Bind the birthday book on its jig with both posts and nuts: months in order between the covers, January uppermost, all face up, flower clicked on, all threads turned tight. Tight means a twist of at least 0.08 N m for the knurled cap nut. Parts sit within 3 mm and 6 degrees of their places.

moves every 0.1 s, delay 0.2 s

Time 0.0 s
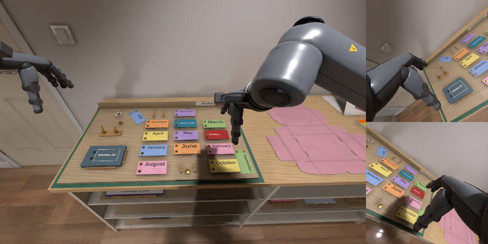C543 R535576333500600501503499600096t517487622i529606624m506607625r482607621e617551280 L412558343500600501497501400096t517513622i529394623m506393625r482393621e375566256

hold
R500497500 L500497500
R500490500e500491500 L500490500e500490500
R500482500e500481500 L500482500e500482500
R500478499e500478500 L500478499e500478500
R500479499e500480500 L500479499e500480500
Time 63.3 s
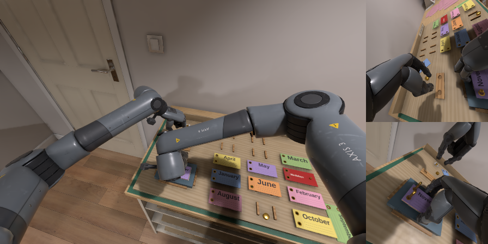C543 R495644338500600501523499597065t517506623i527587625m506588624r487541556e565551312 L494625371500600500403500474007t517471623i525437625m506456575r487460567e413584299

R533488487m500499500r500499505
R542493484r500500507
R547497482t500501500r500499506
R549499480500501499500r500500505
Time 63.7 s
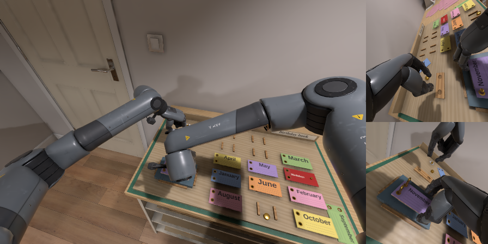C543 R503639334500600500523500597065t517506623i527587625m506588625r487541559e573544310 L494624371500600500403500474007t517471623i525437625m506456575r487460567e413584299

R550499479
R550498480r500500502
R551498480
R551499480
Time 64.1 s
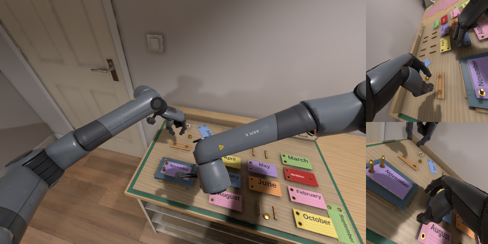C543 R525638326500600500524500597064t517506623i527587625m506587625r487540565e591538302 L494624371500600500403500474007t517471623i525437625m506456575r487460567e413584299

R550499480500501500500e538487458
R550499480
R546499482
R535499486500501499500
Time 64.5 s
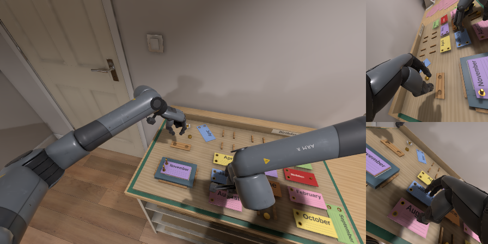C543 R544638318500600500524500597064t517506623i527587625m506587625r487540566e609532286 L494624371500600500403500474007t517471623i525437625m506456575r487460567e413584299

R526499489e512492469
R521500491e499480487
R521500493e497479488
R524500494e512498462
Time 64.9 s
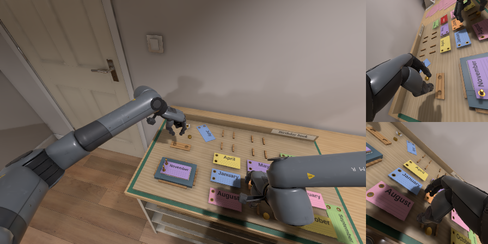C543 R563638310500600500525500597064t517506623i527587625m506587625r487540566e620529267 L494624371500600500403500475007t517471623i525437625m506456575r487460567e412584299

R529499491e523522425
R533499486e518534404
R535498483e502533400
R541498482500501500500e487517416
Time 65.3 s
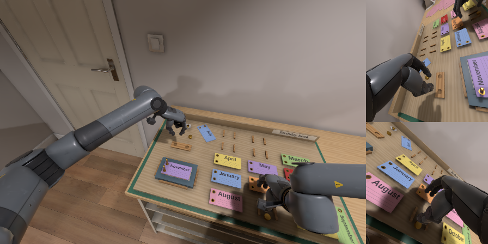C543 R572638307500600500525500597064t517506623i527587625m506587625r487540566e625529248 L494625370501600500403501474007t517471623i525437625m506456575r487460567e414584299

R548499481500501499500e481491439
R551499481
R550500481
R545503483
